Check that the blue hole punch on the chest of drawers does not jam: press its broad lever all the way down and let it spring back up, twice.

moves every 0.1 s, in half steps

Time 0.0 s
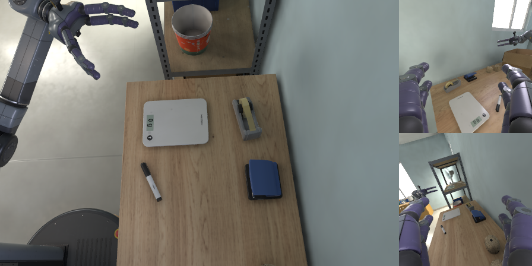C568 R523649209513507599595526486151t522413676i522587676m478587676r478413676e418693148 L441655375587507451451505413151t522588676i522412676m478412676r478588676e344704324

Lt500499500i500501500m500501500r500499500
L509504488501498503500t500491500i500509500m500509500r500491500
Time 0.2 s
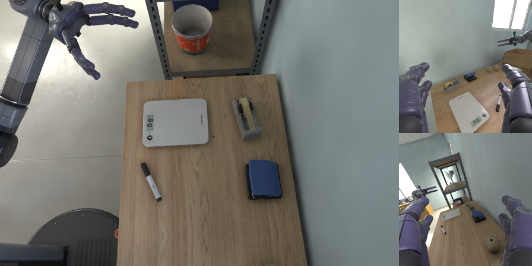C568 R523649209513507599595526486151t522413676i522587676m478587676r478413676e418693148 L441655374587507451451505413151t522587676i522413676m478413676r478587676e344704324

L526510472502494507500t500488500i500512500m500512500r500488500
L545518451502490512500t500489500i500511500m500511500r500489500
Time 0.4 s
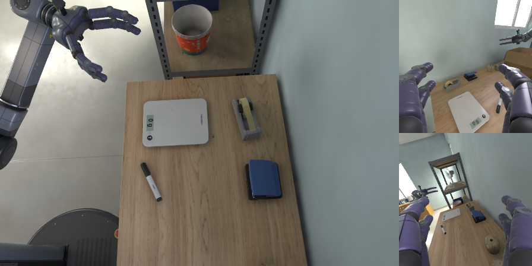C568 R523649209513507599595526486151t522413676i522587676m478587676r478413676e418693148 L445657370588511454453504412135t522577676i522423676m478423676r478577676e343704322

L559524433502488516500t500492500i500511500m500511500r500489500
L566528425502486516500t500495500i500511500m500511500r500489500
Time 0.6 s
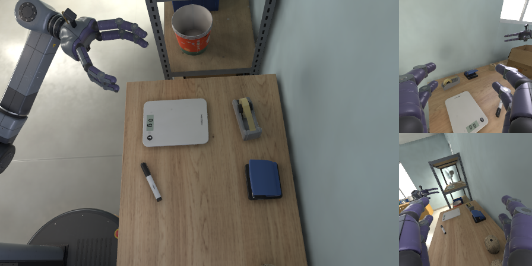C568 R523649209513507599595526486151t522413676i522587676m478587676r478413676e418693148 L453660363589517458457502410124t522572676i522429676m478429676r478571676e342705318

L568528426502484516500t500495500i500511500m500511500r500489500
L570530427503486519500t500494500i500511500m500511500r500489500
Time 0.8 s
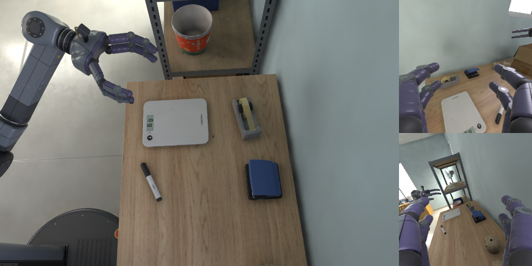C568 R523649208513507599595526486151t522413676i522587676m478587676r478413676e418693148 L459663356590521463462501408117t522570676i522434676m478434676r478566676e341706314

L570530427503486519500t500493500i500511500m500511500r500489500e496504483
L570530427503484519500t500492500i500511500m500511500r500489500e503504486
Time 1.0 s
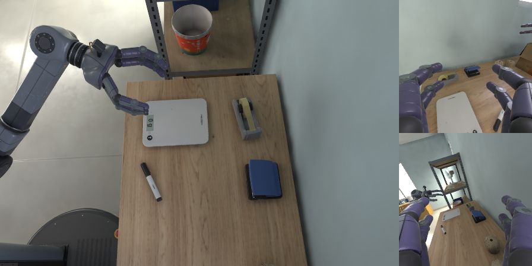C568 R523649209513507599595526486151t522413676i522587676m478587676r478413676e418693148 L469667347590530469468499405103t522565676i522443676m478443676r478557676e340707312

L570530427503484519500t500492500i500512500m500512500r500488500e506502496
L570532427504486517500t500491500i500512500m500512500r500488500e513502505
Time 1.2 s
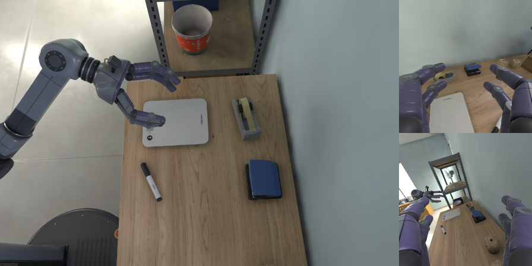C568 R523649209513507599595526486151t522413676i522587676m478587676r478413676e418693148 L477671339590537475474498404090t522559676i522450676m478450676r478550676e341707312

L569532428504486517500t500491500i500512500m500512500r500488500e525504512
L571534429503486519500t500491500i500512500m500512500r500488500e537506515
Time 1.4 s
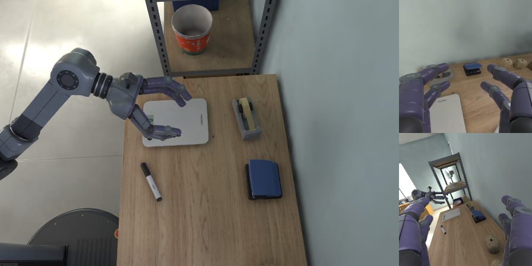C568 R523649209513507599595526486151t522413676i522587676m478587676r478413676e418693148 L484675331588543480479498402077t522553676i522457676m478457676r478543676e343707313

L571536429502484518500t500491500i500511500m500511500r500489500e550506515
L572536432502484518500t500489500i500505500m500505500r500495500e562508512
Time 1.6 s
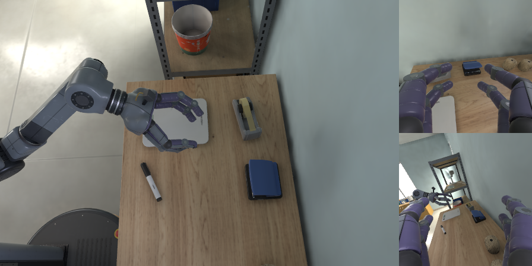C568 R523649209513507599595526485151t522413676i522587676m478587676r478413676e418693148 L492679323586549486485497401065t522547676i522463676m478463676r478537676e349708314

L572538432503486519500t500488500i500504500m500504500r500496500e573508505
L573540434503486519500t500488500e581506497
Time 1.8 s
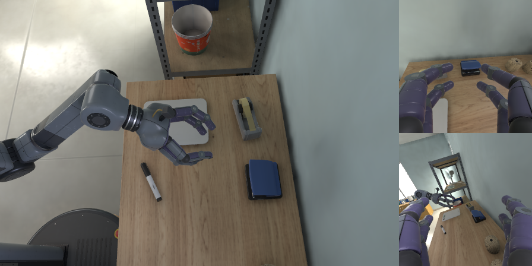C568 R523649209513507599595526485151t522413676i522587676m478587676r478413676e418693148 L501684316583555491491498400055t522539676i522465676m478465676r478535676e357709315

L573544436503486519500t500494498i500512497m500512497r500488497e584504488
L570544444503486519500t500497500i500501500m500501500r500499500e578494509
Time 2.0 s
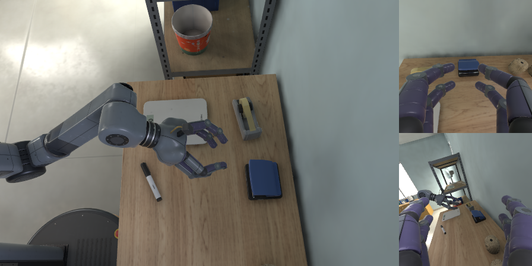C568 R523649209513507599595526485151t522413676i522587676m478587676r478413676e418693148 L509689309580560496497498400045t522535675i522470675m478470675r478530675e366710314

L564546452502488516500t500499500e569480549
L551544469501490513500e555474563
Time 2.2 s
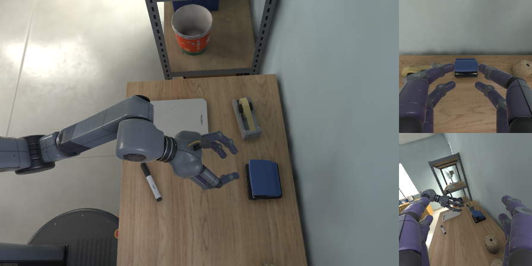C568 R523649208513507599595526485151t522413676i522587676m478587676r478413676e418693148 L515694304576565500501499400048t522535676i522467676m478467676r478533676e373708318

L536538486503492510500t500499500e540476550
L519524495502496505500e522484530
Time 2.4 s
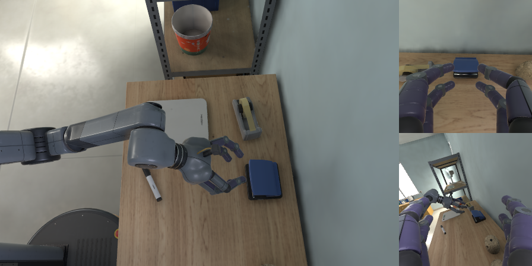C568 R523649209513507599595526485151t522413676i522587676m478587676r478413676e418693148 L519698304574567503504501400048t522534676i522467676m478467676r478533676e378705324

Le507494514
L500500500
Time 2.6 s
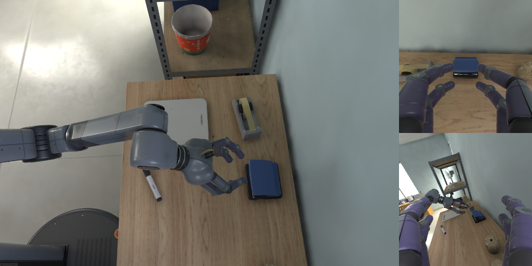C568 R523649209513507599595526486151t522413676i522587676m478587676r478413676e418693148 L519699303574567504504501400048t522534676i522466676m478466676r478534676e379704326

hold
hold
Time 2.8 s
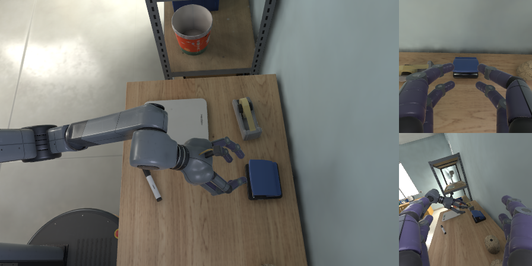C568 R523649209513507599595526486151t522413676i522587676m478587676r478413676e418693148 L519699304574567503504500400048t522534676i522466676m478466676r478534676e379704326

hold
L518504498e516490515
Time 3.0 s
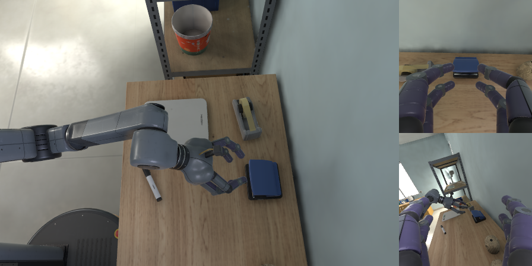C568 R523649209513507599595526486151t522413676i522587676m478587676r478413676e418693148 L519699304574567503504500400048t522534676i522466676m478466676r478534676e379704326

L535508499e532478532
L549512502e541468542
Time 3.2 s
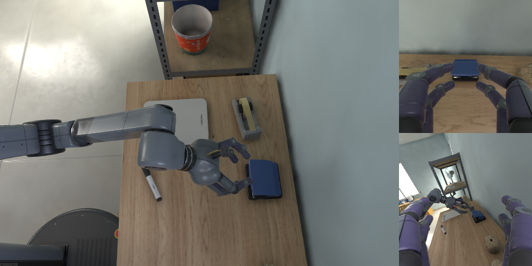C568 R523649208513507599595526486151t522413676i522587676m478587676r478413676e418693148 L524700303574568504504501400048t522534676i522466676m478466676r478534676e383702329

L557518503e545462544
R500500500 L555524502498500499500e541466533
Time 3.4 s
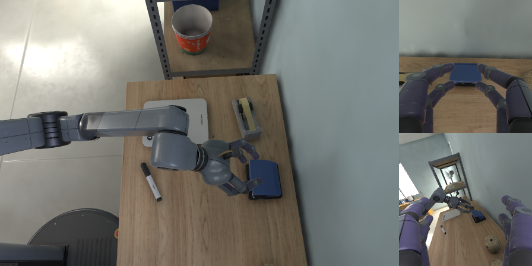C568 R523649209513507599595526485151t522413676i522587676m478587676r478413676e418693148 L531702304574568504505501400048t522534676i522466676m478466676r478534676e388698334

L547528501e530484510
L535530499498500499500
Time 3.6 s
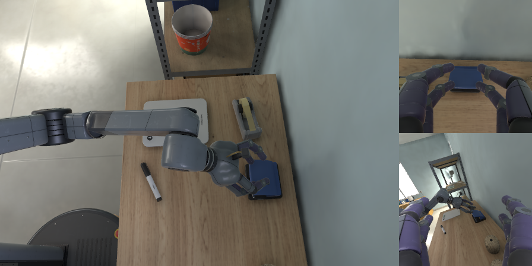C568 R523649209513507599595526486151t522413676i522587676m478587676r478413676e418693148 L536706304573568504505500400048t522534676i522466676m478466676r478534676e391696336

L524532499
L513532501500500500500
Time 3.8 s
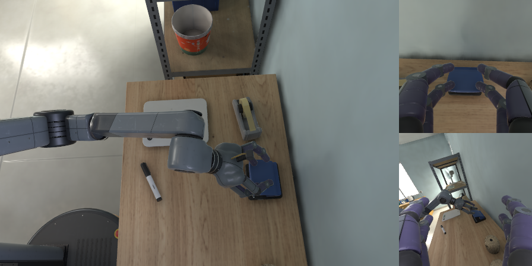C568 R523649208513507599595526486151t522413676i522587676m478587676r478413676e418693148 L538710304573568504505500400048t522534676i522466676m478466676r478534676e393696334

L506528500
L500530500
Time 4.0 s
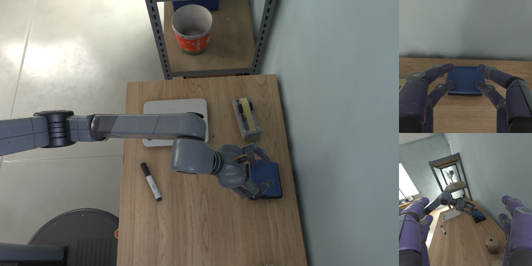C568 R523649208513507599595526486151t522413676i522587676m478587676r478413676e418693148 L539712304573568504505500400048t522534676i522466676m478466676r478534676e393696334

L496532499
L496532499
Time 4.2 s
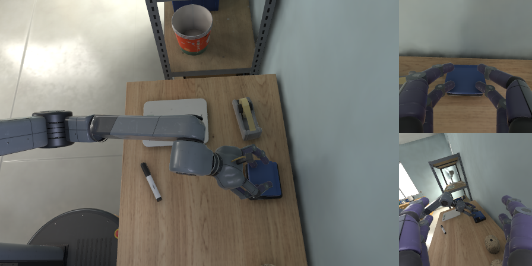C568 R523649208513507599595526486151t522413676i522587676m478587676r478413676e418693148 L538715304574567504505500400048t522534676i522466676m478466676r478533676e392697334

L498534499
L500534500r500501500e490508492
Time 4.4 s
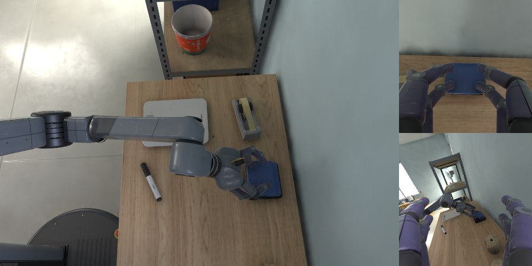C568 R523648208513507599595526486151t522413676i522587676m478587676r478413676e418693148 L538717304574567504505500400048t522534676i522466676m478466676r478533676e391697334

L502532501e491508490
L502530501
